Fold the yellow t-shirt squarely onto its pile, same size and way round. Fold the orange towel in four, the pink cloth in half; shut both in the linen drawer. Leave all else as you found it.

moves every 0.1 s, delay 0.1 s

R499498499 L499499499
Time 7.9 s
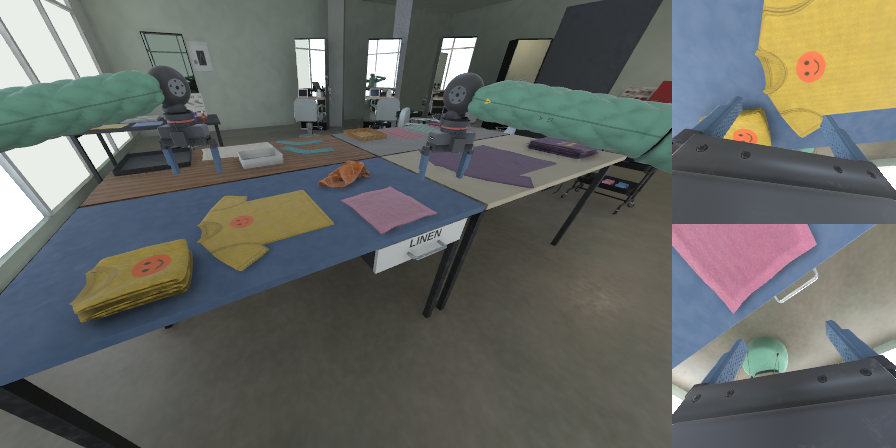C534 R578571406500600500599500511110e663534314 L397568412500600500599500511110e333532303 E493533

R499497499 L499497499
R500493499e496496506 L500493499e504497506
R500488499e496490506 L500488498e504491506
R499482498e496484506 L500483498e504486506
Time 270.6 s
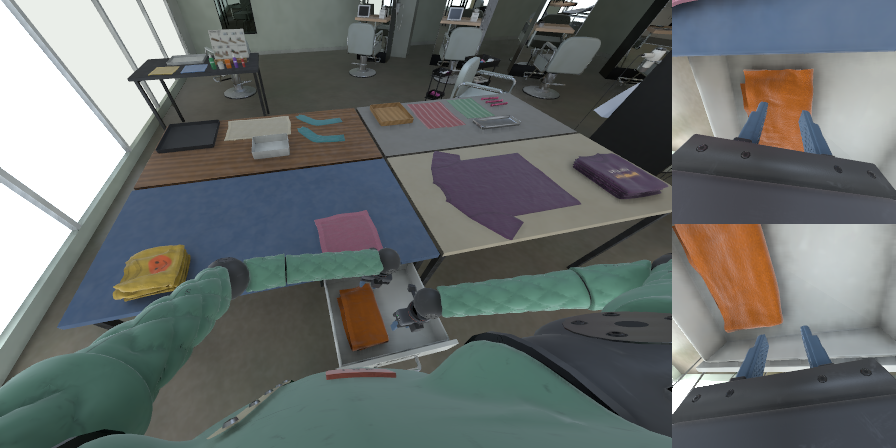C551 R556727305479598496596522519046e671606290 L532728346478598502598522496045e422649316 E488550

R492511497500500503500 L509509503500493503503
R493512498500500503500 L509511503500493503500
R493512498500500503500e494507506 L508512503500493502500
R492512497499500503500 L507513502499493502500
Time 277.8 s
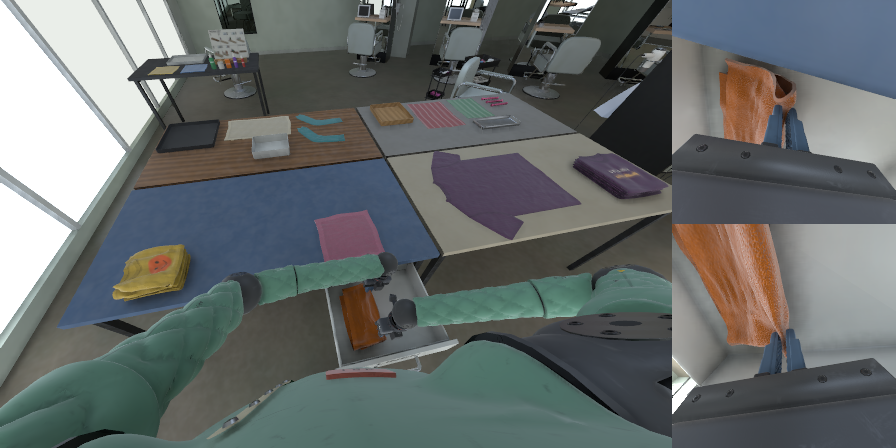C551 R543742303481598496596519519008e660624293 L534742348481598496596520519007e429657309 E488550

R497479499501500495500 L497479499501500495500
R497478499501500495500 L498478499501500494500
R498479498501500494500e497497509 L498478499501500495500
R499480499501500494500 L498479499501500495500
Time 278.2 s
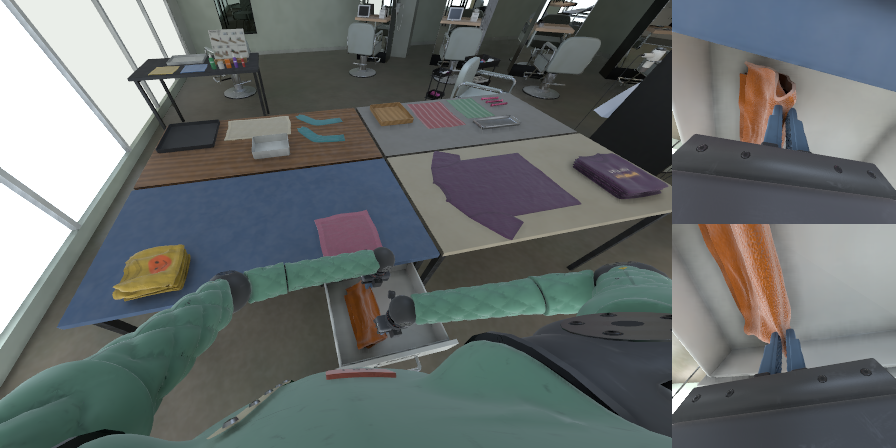C551 R542733302488599497597512519008e660623294 L533733347489599497597512519007e421656309 E488550

R499480499501500495500 L499480499501500495500e491496503
R500480499501500496500 L501480499501500496500e495495504
R502481499 L503480500501500498500e500495505
R505481499500500498500 L504481500e503496505
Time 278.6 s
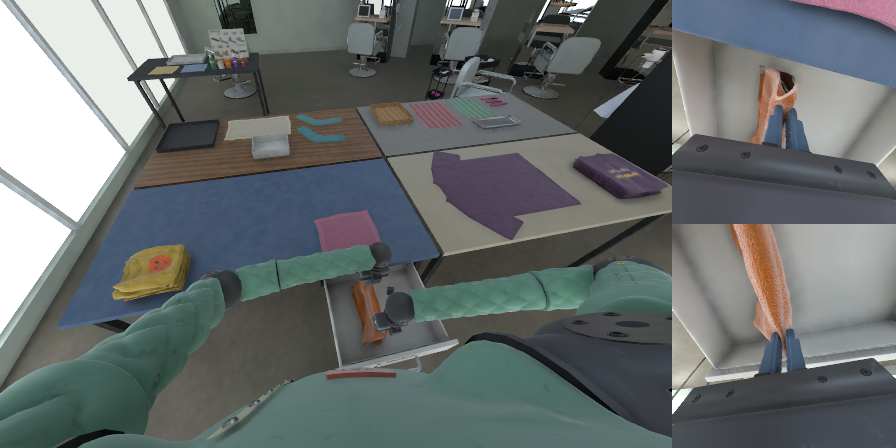C551 R542725302495600499598505519008e660622296 L533725347495600499598505519007e416654310 E488550

R507482500 L507481500500500498500e505496505
R509482501500500498500 L509481502e507495506
R510481502 L510482502501500498500e509495507
R512482502501500498500 L512482502
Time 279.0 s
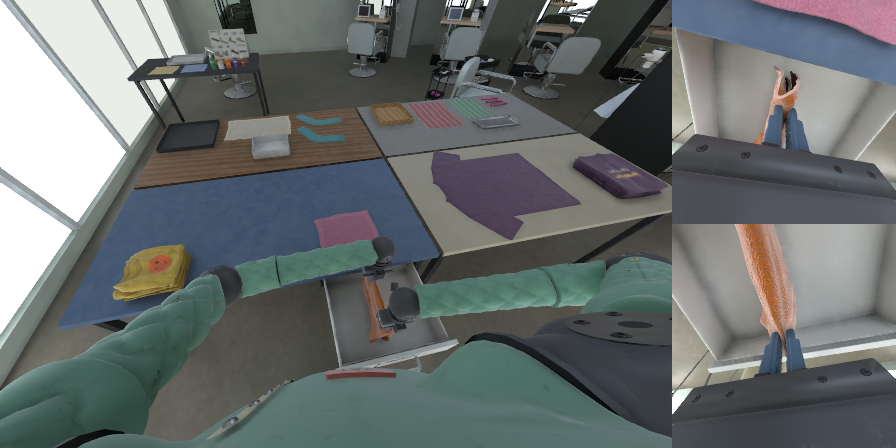C551 R545717303497600499598503519008e663617296 L536717348497600499598503519007e417653312 E488550

R513483501501500498500 L513482502501500498500
R510486501 L511485501
R507489500500500499500 L507490500
R504494500 L504494500
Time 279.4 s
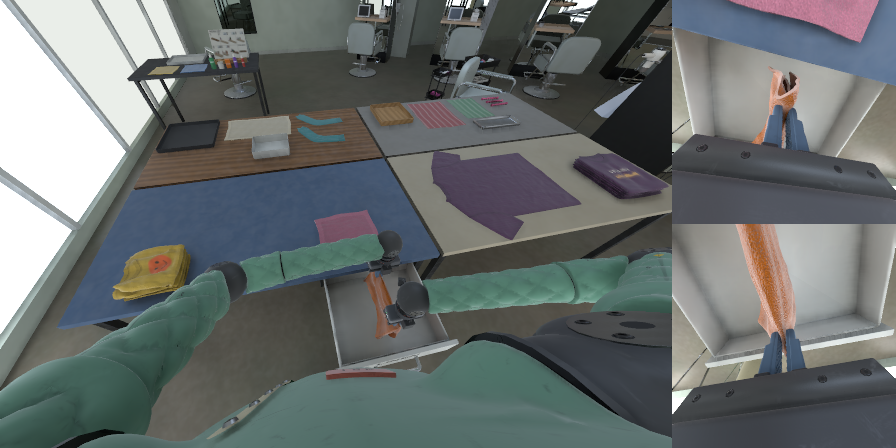C551 R550710304499600500598501519008e667610295 L541710349499600500598501519007e420651314 E488550

R501498500500500499500
R499499499 L499498499500500499500
hold
hold
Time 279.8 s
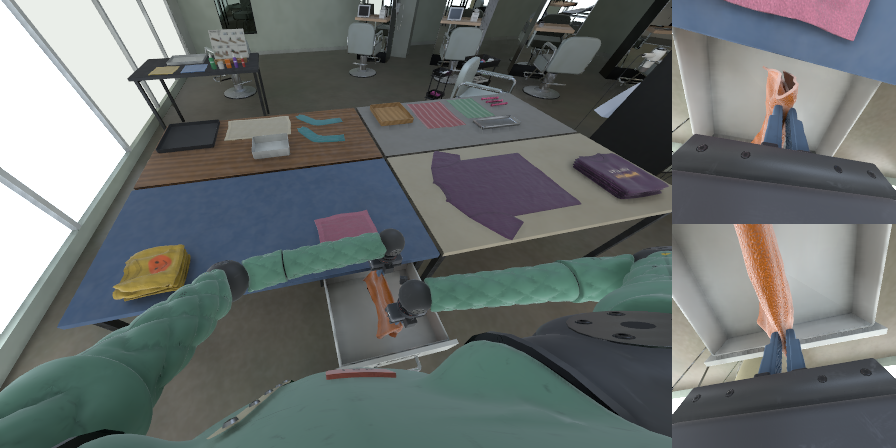C551 R551709304500600499598500519008e667609295 L542709349500600500598500519007e421651314 E488550

hold
hold
hold
hold
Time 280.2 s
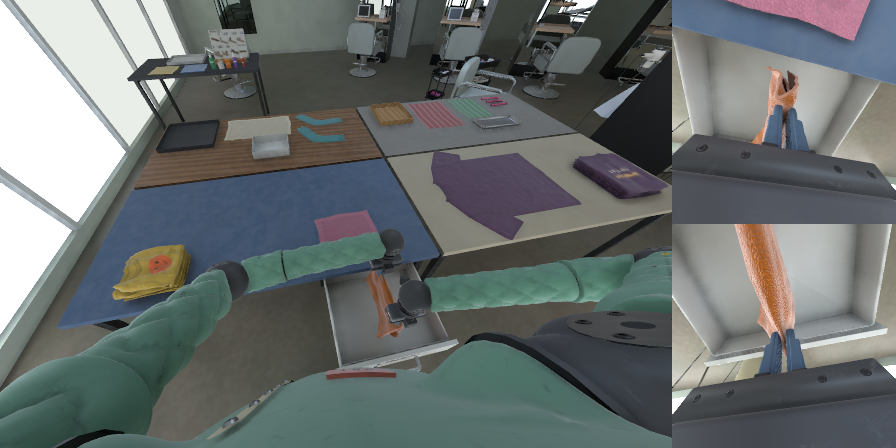C551 R551709304500600499598500519008e668609295 L542709349500600500598500519007e421651314 E488550

hold
Le503495505
Le502488511
Le501484515
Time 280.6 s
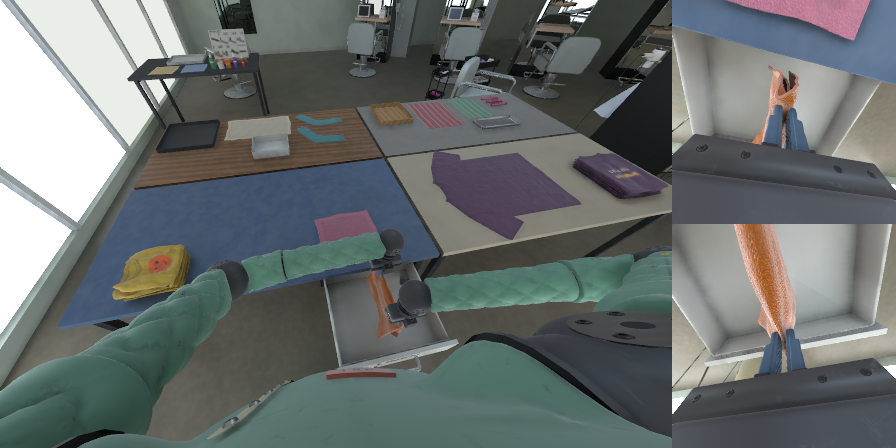C551 R551709304500600499598500519008e668609295 L542709349500600500598500519007e421650315 E488550

Le501482516
R501498499 L501497500e503484515
R506494500500500498500 L506494501500500499500e507490510
R512490501 L512491501501500498500e512496505
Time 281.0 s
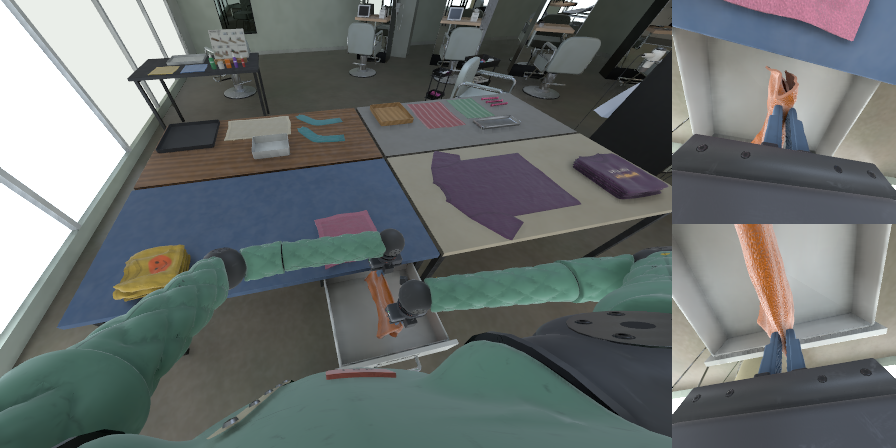C551 R552709304500600499598500519008e668609294 L543709349500600500598500519007e420643321 E488550

R519486502501500497500 L519486502501500497500e517497504
R524484503501500496500 L524484504501500496500e520497505
R526485504501500496500 L526484505501500496500
R526486504501500496500 L525485505501499496500
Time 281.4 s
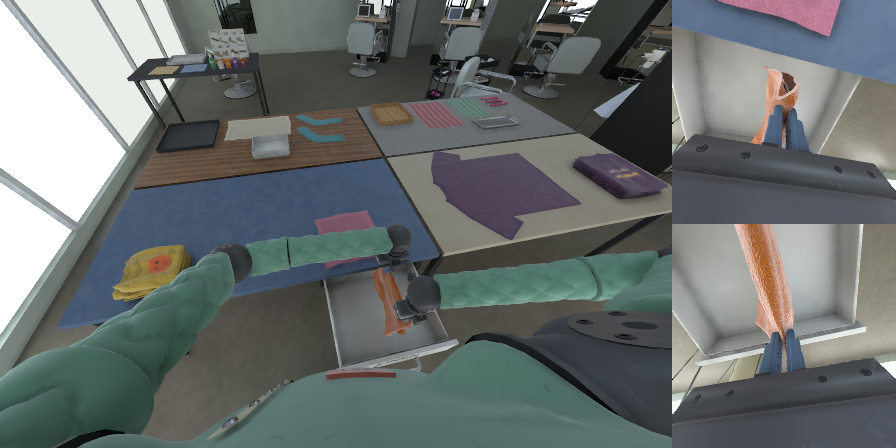C551 R559704306504600500598496519008e672601292 L551704351504600501598496519007e425641323 E488550

R525487504501500496500 L524487505501499496500
R525488504501500496500 L525488505502500496500
R525491504501500495500 L526490505502500496500
R526493504501500495500 L526493504501500496500e525497503
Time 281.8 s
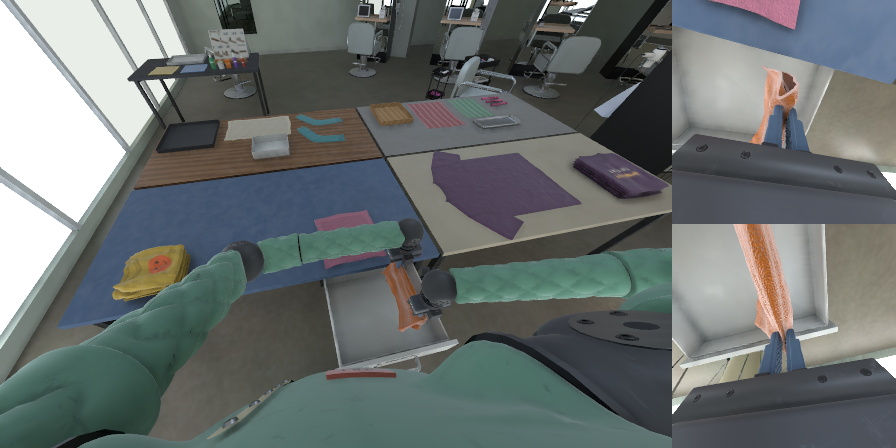C551 R571699308509600502598491519008e677590287 L562699353509600502598491520007e433641324 E488550

R527495505501500495500 L527496504501500495500e525497502
R527497505501500496500 L527497505502500495500
R529499505501500495500 L528498506502500495500
R532499505501500494500 L532498506501500494500
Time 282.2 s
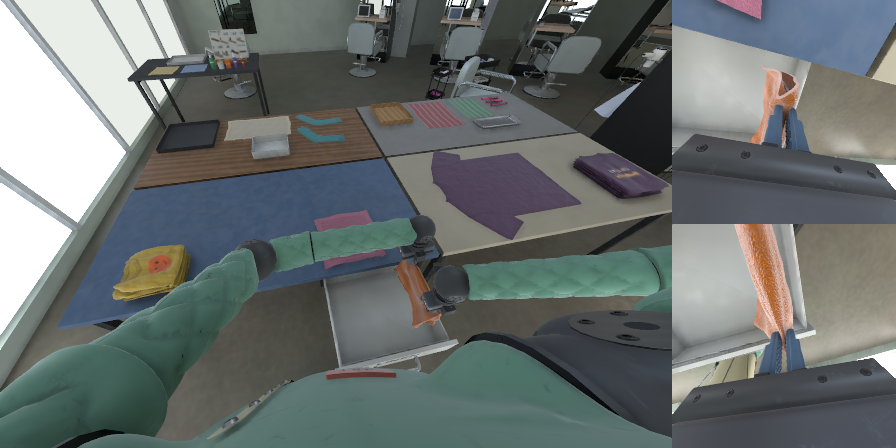C551 R583697310515599503597485519008e680582283 L574698356515599503597485520007e442640324 E488550

R533500505502500494500 L533499506501500494500
R533500506502500494500 L533500506502500494500e531497498
R533500506501500494500 L532500506502500494500
R530501505501500494500 L529500506502500494500
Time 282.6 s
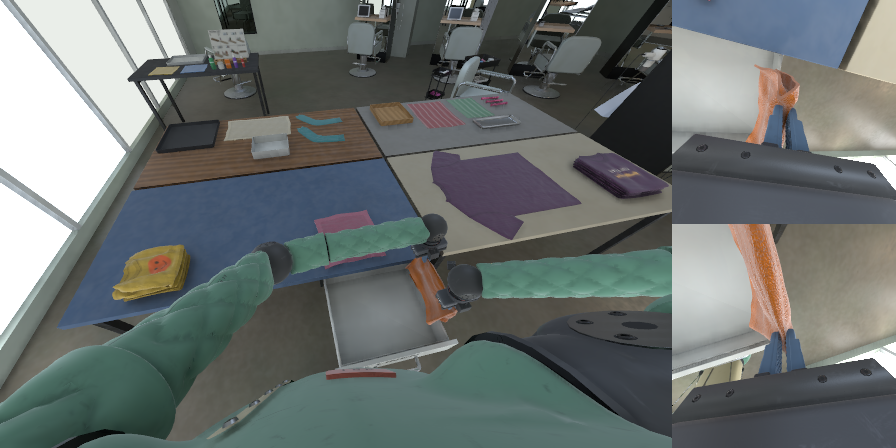C551 R597698313523597505595477519008e683574278 L588698358523597504595477519007e453640323 E488550

R527501504501500494500 L526501505502500494500
R522501504501500494500 L523501504502500494500
R517502503501500494500 L516502503502500495500
R512505501502500494500 L512504502502500495500
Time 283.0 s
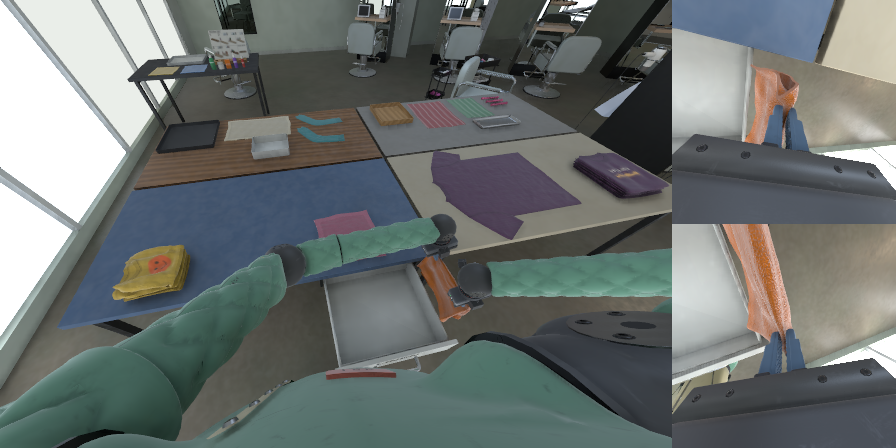C551 R609699316531595506593469518008e684570275 L600699361531595506593469519007e461641320 E488550

R508510500502500494500 L508510501502500494500
R506516500501500494500 L506516501501500494500e508505494
R506522500501500494500 L505522500501500494500e507501497
R505524500501500495500 L504524500502500494500e507503496
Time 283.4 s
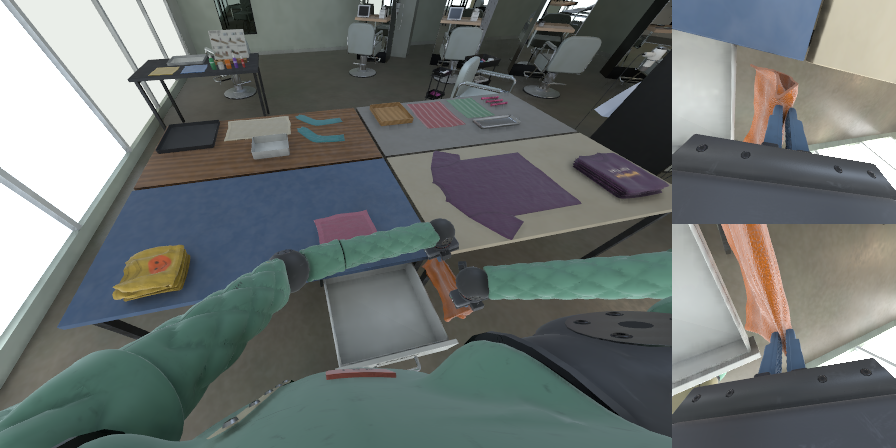C551 R614704317538592508590461518008e683574277 L605704362538592507591461518006e463643318 E488550

R503524500501500495500 L502523500502499494500
R501521499501500494500 L501520499501500495500
R497516497501500495500e492520512 L498516499501500495500
R494513497501500496500 L495513498501500496500
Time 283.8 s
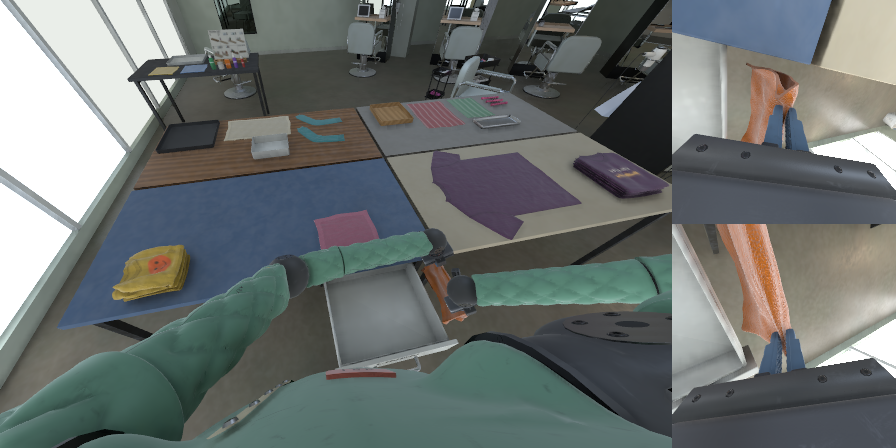C551 R615715317545589509587454517008e680584281 L606715362545589509587454517006e463647315 E488550

R490511497501500496500 L489511497501500496500
R486510495501500496500 L486510496501500496500
R483509495501500496500 L483509496501500497500
R482508495501500497500 L482507495501500497500
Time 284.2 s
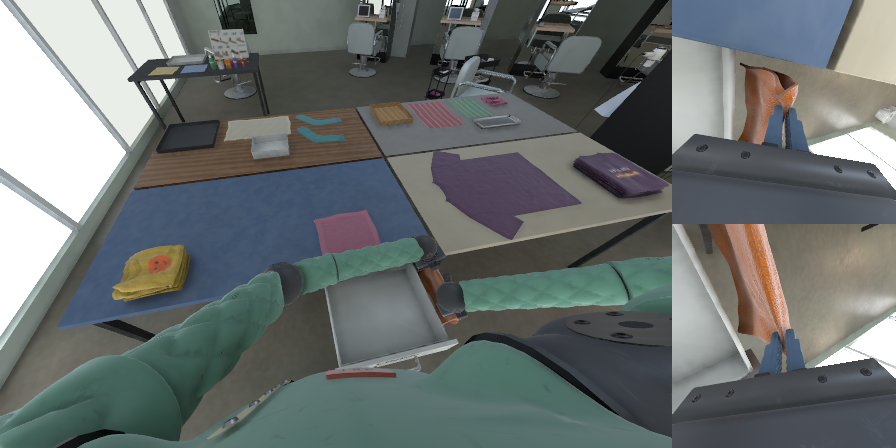C551 R612721316550586510584449517008e676592285 L603721362550586510584449517006e458651312 E488550

R483507496501500497500 L482507496501500497500e486506496
R484506495500500497500 L484506495501500497500e488504497
R484505495500500498500 L485505496
R484505496 L484505496
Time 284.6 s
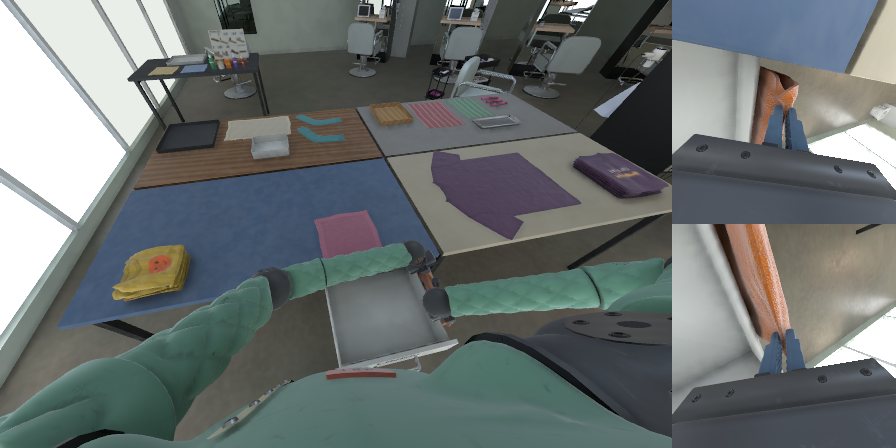C551 R605724315553584511582446516008e672602289 L596724360553584511583446516006e449655310 E488550

R485504496500500499500 L484504496501500499500
R484503495500500498500 L484503495501500498500
R485502495 L485502496
R484503495 L485502496
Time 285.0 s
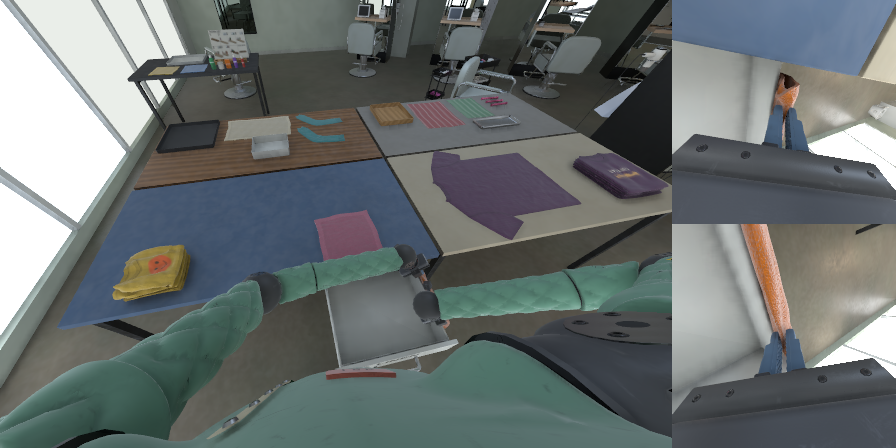C551 R598727313555583511581444516008e669609291 L589728359555583511581444516006e442658308 E488550

R485503496501500499500 L485502496500500499500e490501500
R485503496 L484503496e489501500
R485503496500500499500 L485503496500500499500e491501498
R486503496 L486503496e492502497
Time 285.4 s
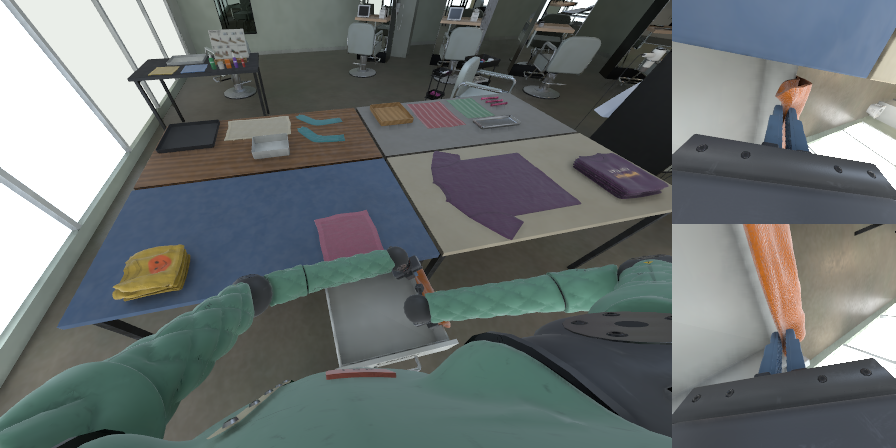C551 R592729312556582511581443516008e665615293 L583729358556582511581443516006e436659307 E488550

R486504496 L487504497e494502498
R488505496 L487505497e495501499
R488505496 L488505496
R488505496500500501500 L489505496
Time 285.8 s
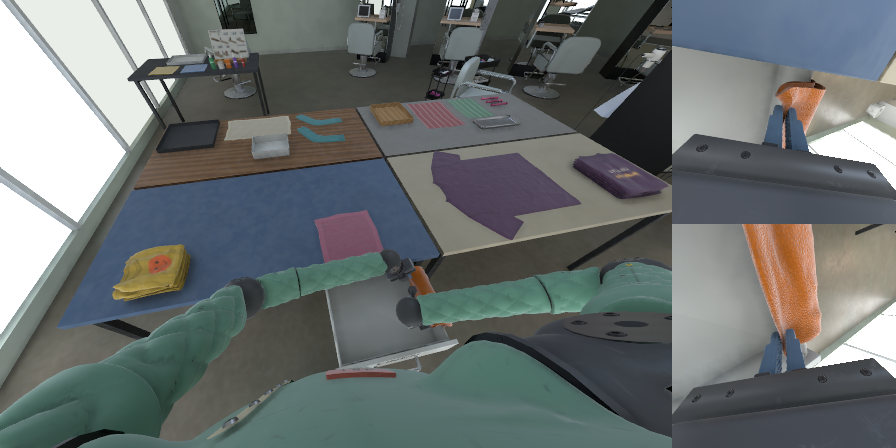C551 R586732311556582511580443516008e661621295 L577732356556582511581443516006e431660306 E488550

R489506497 L488506497500500501500
R489507497 L488507497
R489507497e493507507 L489507497
R489507496500500501500 L490506497500500501500
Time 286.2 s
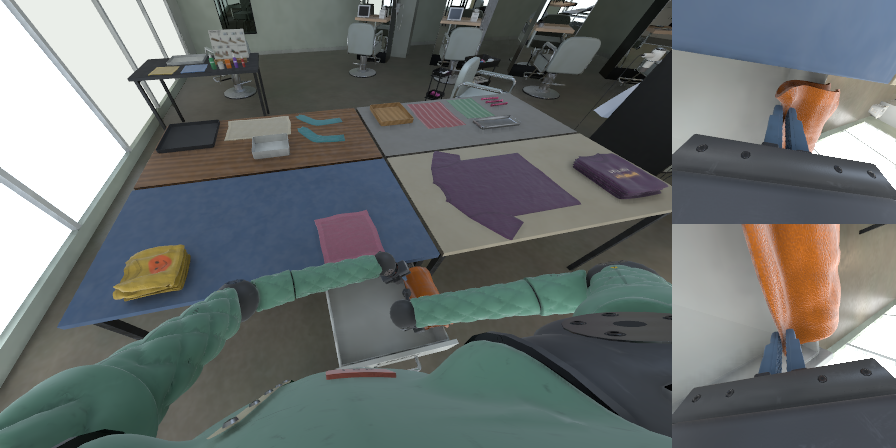C551 R582735310555583511581444516008e658625295 L573735356555583511581444516006e427661304 E488550

R489507497 L490507497
R491507497500500501500 L491507497
R493505497 L492505498500499501500
R495503498 L495502499
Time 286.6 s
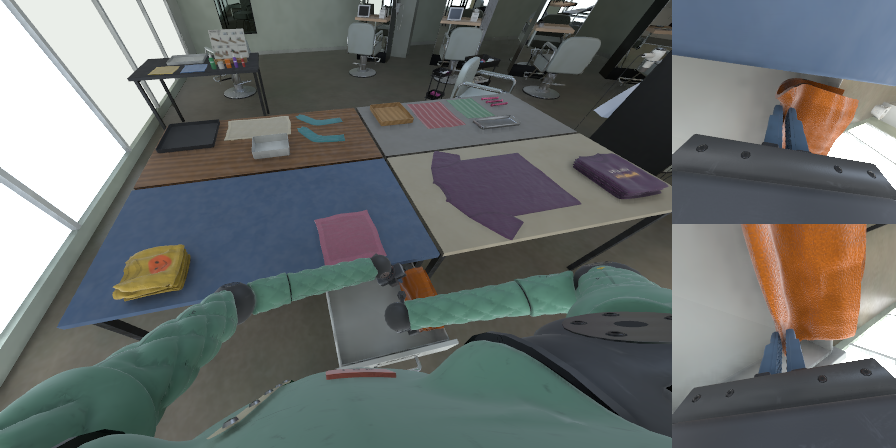C551 R577739309554583511582445516008e655629297 L569739354554583511582445516006e425662302 E488550

L497500499
L499499499
hold
hold
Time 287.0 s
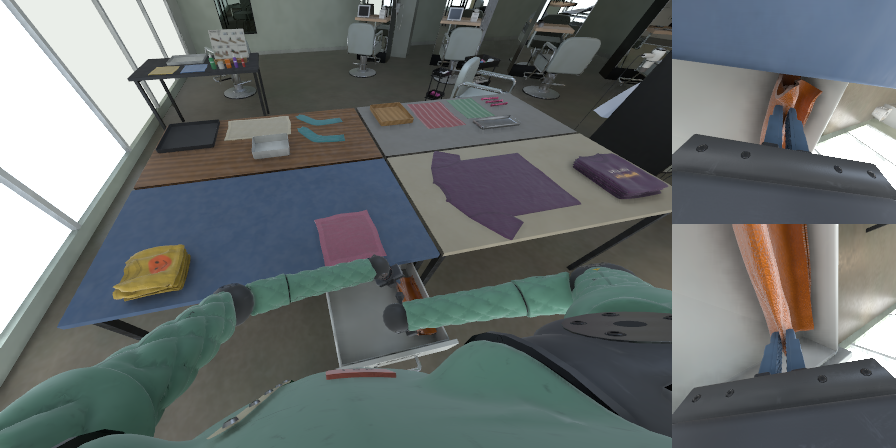C551 R576740309554584511582445516008e654630297 L567740354553584511582445517006e424662302 E488550

hold
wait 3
R497501499499500501500 L497501498
R495503498 L494503498500500501500e502497504
R491506497500500502500 L491506497500501502500
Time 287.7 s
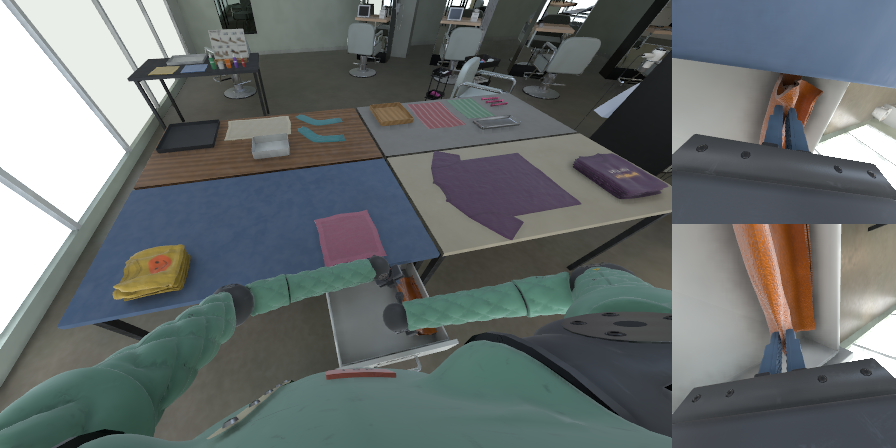C551 R576740309553584510583446517008e654630297 L567741354553584511582446517006e424662302 E488550

R489507497500500502500 L489507497500501503500
R488508496499501502500 L487508496499500503500
R487508496499501503500 L487507496499500502500
R487507496500500503500 L487507496500500503500
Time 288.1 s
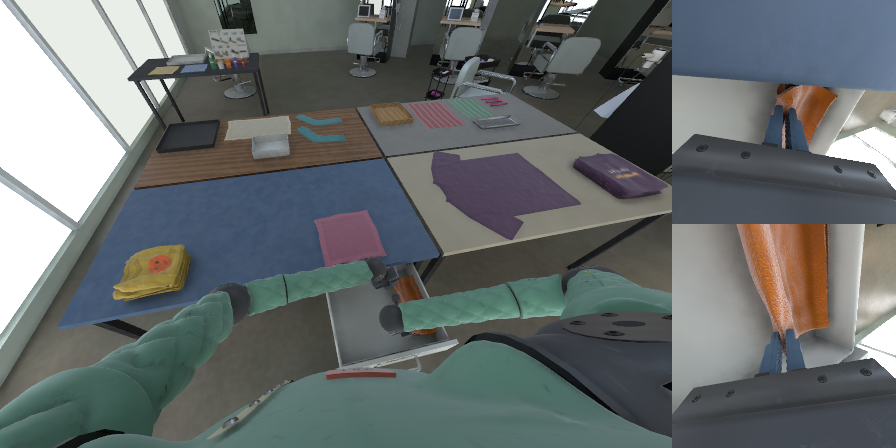C551 R571744308550586509584449517008e652633297 L562744353550586510584449517006e422662302 E488550

R487506497500500503500 L487506496500500503500
R487506497499500503500 L487506496500500503500
R487505496499500504500 L486506497499500504500
R486505496499500505500 L486505497499500504500e498496505
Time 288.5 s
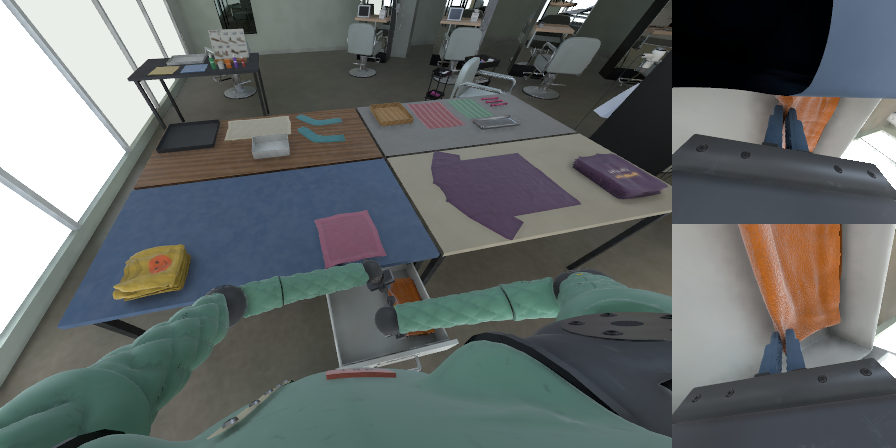C551 R566748307546588509587453517008e649637297 L557748352546588509587453517006e419662301 E488550

R486504497499500505500 L486503497499500504500
R485504496499500505500e495503504 L485504496499500505500
R485503496499500505500 L486504495499500505500
R488502497499500504500 L488502496499500504500
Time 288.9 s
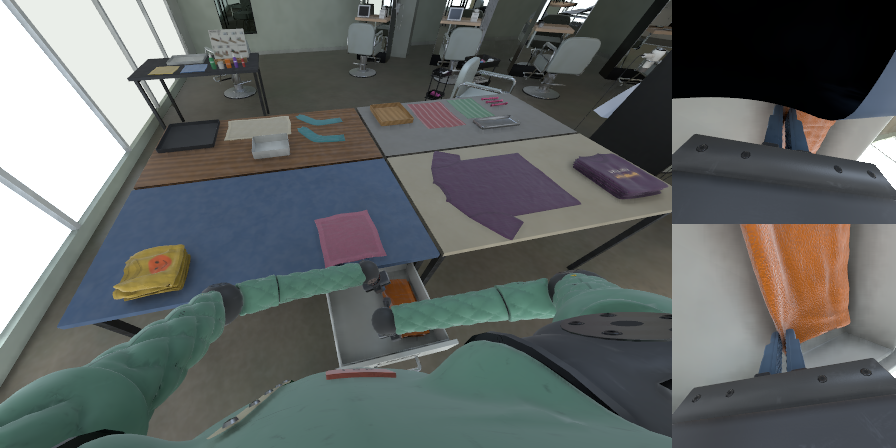C551 R560750306540591507590460518008e647639297 L551750351540591508590459518006e417661302 E488550

R491501497500500503500 L491501497500500503500
R495500498500500502500 L496500498500500502500
L499499499
R500499499
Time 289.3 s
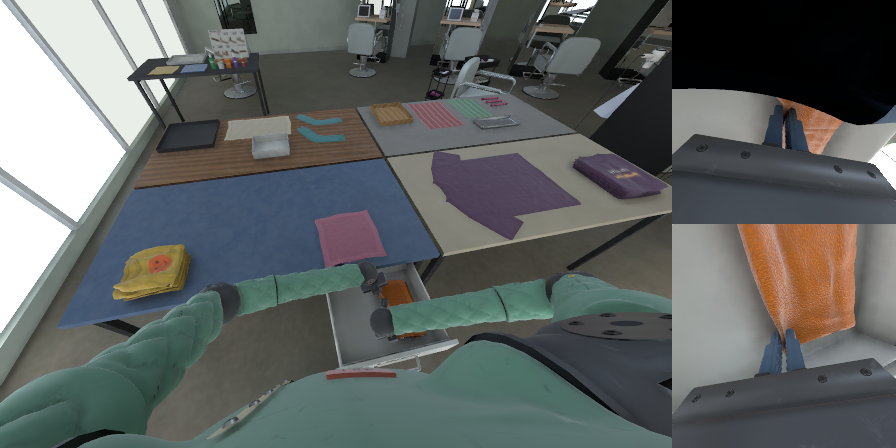C551 R557751305536593507591463518008e646640297 L548751350537593507591463518006e416661302 E488550

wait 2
L499498499
hold
R500497499500500498500 L500496499501500498500
R500494499501500496500 L500494499501500496500
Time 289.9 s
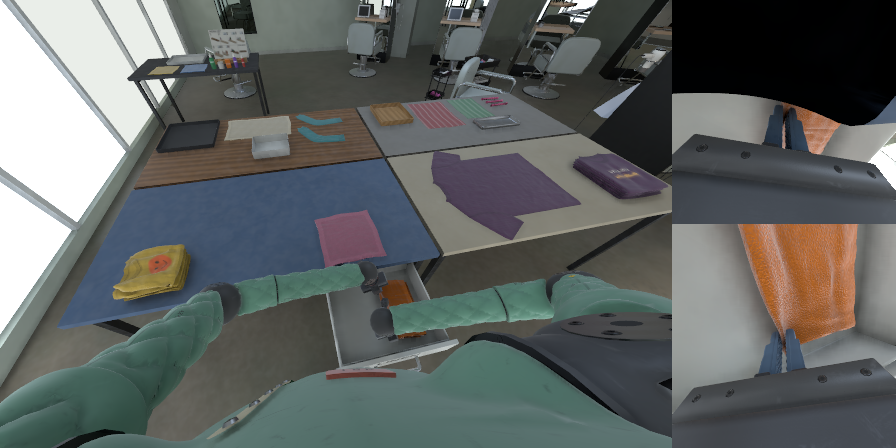C551 R557751305536593507591463518008e647640297 L548751350537593507591463518006e416661302 E488550

R501492499502500494500 L501492499501500494500
R501490499502500492500 L501490500502500492500
R502490499502500490500 L501490499502500491500
R502490499502500490500 L502490499502500490500
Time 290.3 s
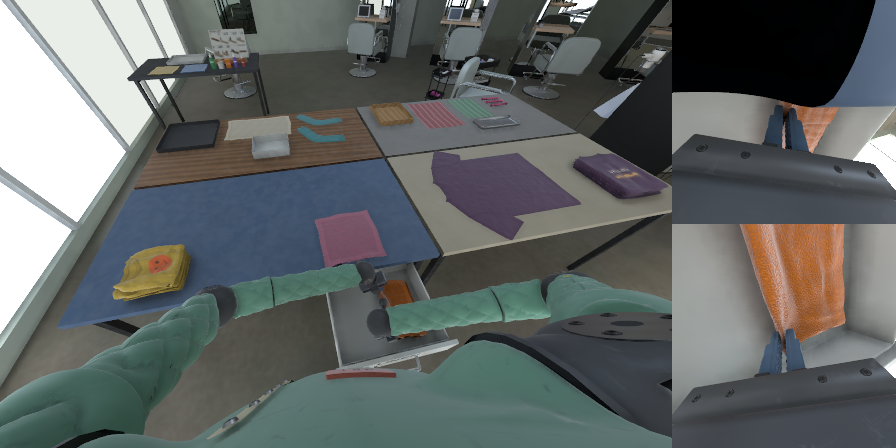C551 R557748305544589509588455517008e644641298 L548748350544589509588455517006e412662300 E488550

R501491500502500490500 L502490500503500490500e492501496
R502491500502500490500 L501491500502500490500
R502492499502500490500 L502491500502500490500
R501493499502500490500 L502492499502500491500
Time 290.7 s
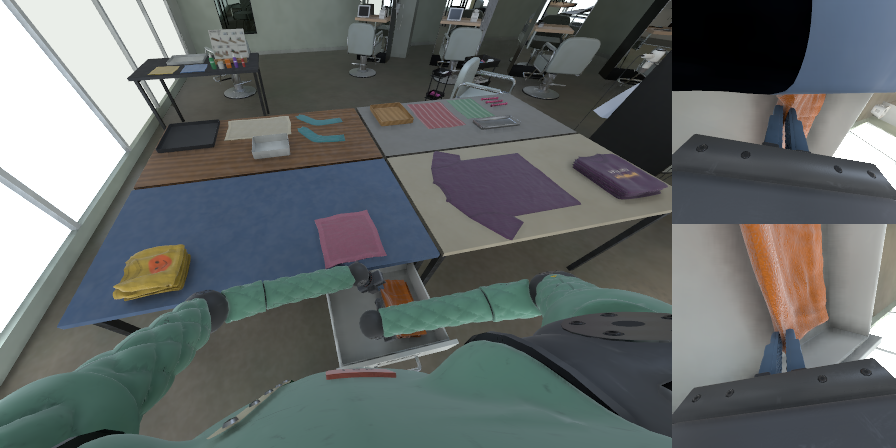C551 R559745306557582511580442516007e640645300 L549745351557581511580442516006e407663297 E488550

R502493499502500490500 L501493499502500491500
R502493499502500491500e487506507 L501492500502500490500
R501493499502500492500e488505508 L501493500502500491500
R500494499502500492500e484499521 L501494500502500493500
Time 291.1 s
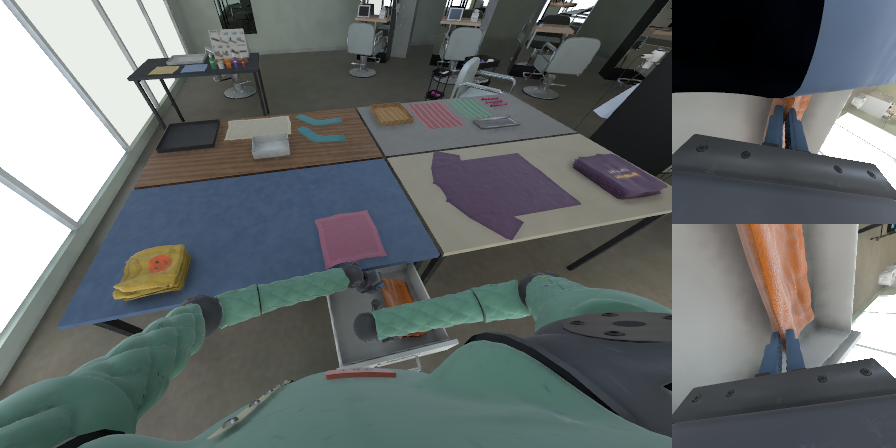C551 R560742306568573513571431514007e635648302 L551742351568572513571431514006e403664294 E488550

R500495499502500492500e476489542 L501494499502500493500
R500495500501500492500e469481554 L501494500502500492500
R501495500501500492500e466480553 L500495500502500492500
R501495499501501493500e469484542 L500496499502500493500
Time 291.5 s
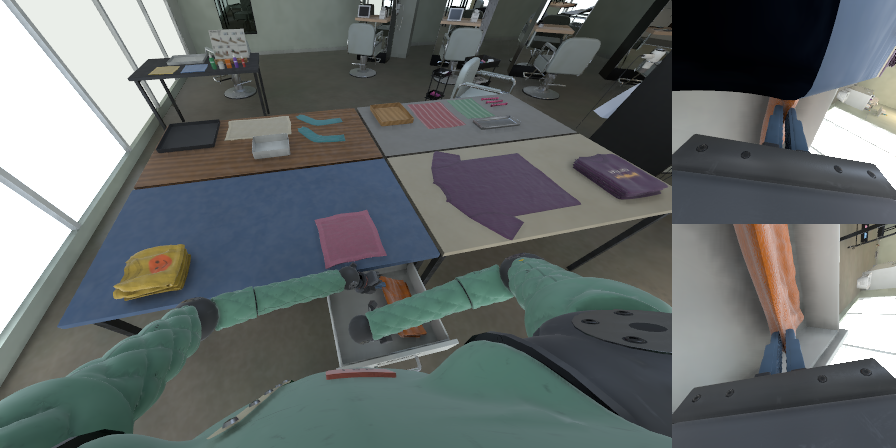C551 R560740306575564515563423513007e626644317 L551740351575564515563423512005e401664293 E488550

R501495499501501495500e474487532 L501496498501500494500
R501496499501501497500e484492518
hold
hold
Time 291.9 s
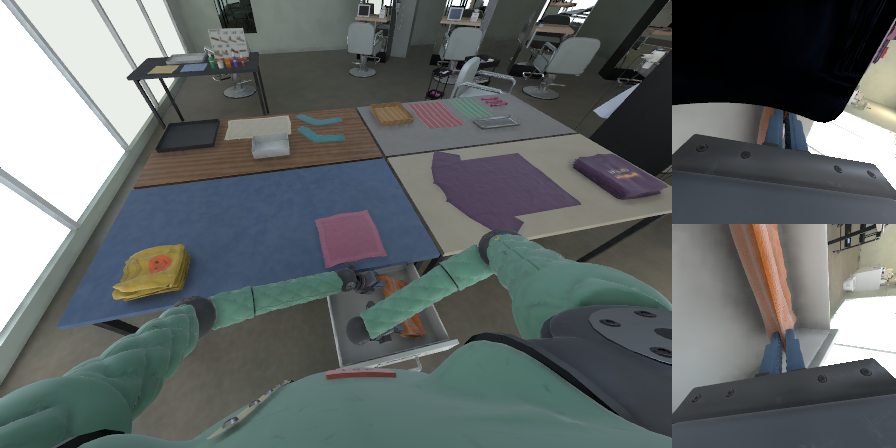C551 R561739306580558516557419511007e617639330 L552739351580558515557418511005e400663293 E488550

R500499498500500499500
L500498499501500499500
L499498499
hold
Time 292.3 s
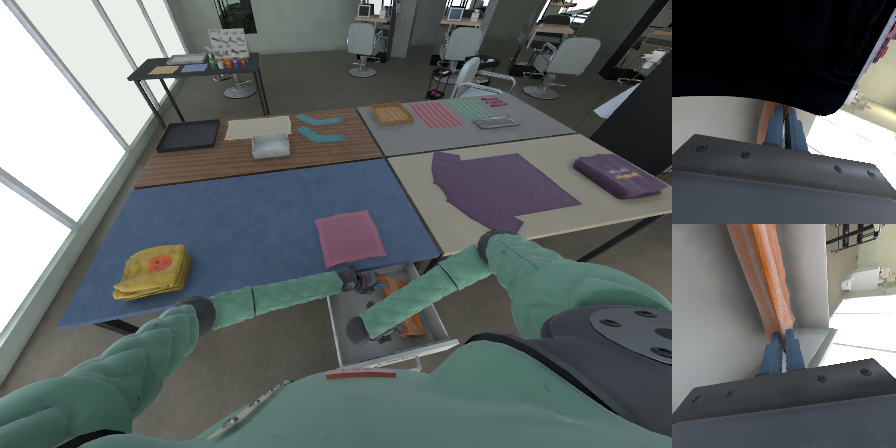C551 R561739306580557516556418511007e616639331 L552739351580557515556418511005e400663293 E488550

hold
hold
L500498498500500500510
R499499499 L500498498500500500503
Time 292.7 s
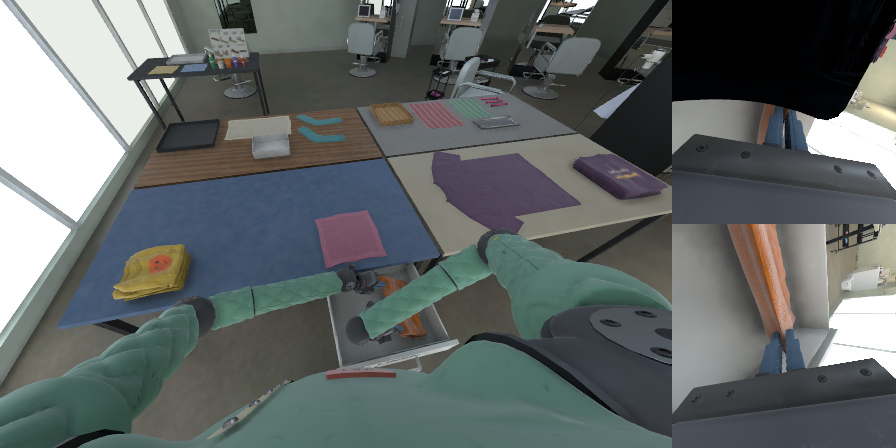C551 R561739306580557516556418511007e616639330 L552739351580557516556418510005e400663293 E488550

R498499499500500500511 L499498499500499500513
L498498498
R498499499500500499518 L498498498500500500517
R497499499 L498498498
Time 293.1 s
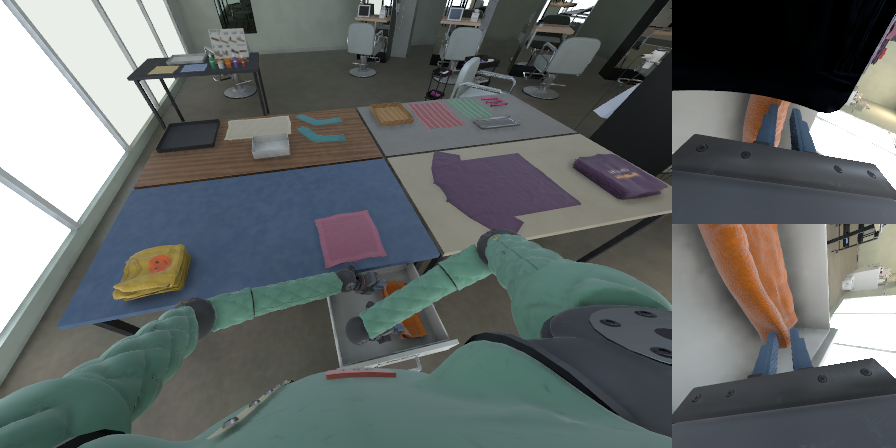C551 R561739306580557516556418511028e616639330 L552739351580557516556418511028e400664292 E488550

R497499499500500500512 L498498498500500500512
R498499498 L498499498
R498499498500500500506 L498499498500500500506
R498499499 L498498498
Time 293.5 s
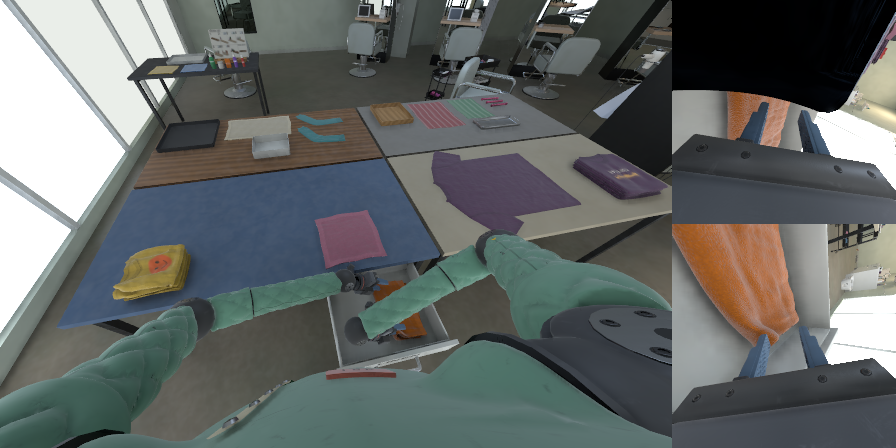C551 R560739305580557516556418511048e615640330 L551739351580558516556418511048e399663292 E488550

R498498499 L498498498
hold
R499499499
hold
hold
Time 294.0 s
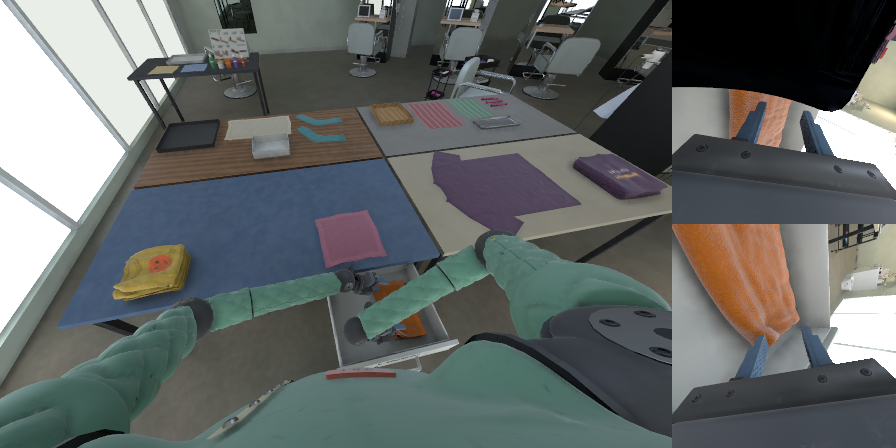C551 R559739305580557516556418511048e615640330 L551739350580558516556418511048e399663292 E488550

hold
R494497498500500501500e494498505 L493496498
R487494497500500502500e490498507 L486494496500500501500
R480491495500500503500e488499508 L480491495500500503500
R477489494499500504500e489499508 L478489493499500504500
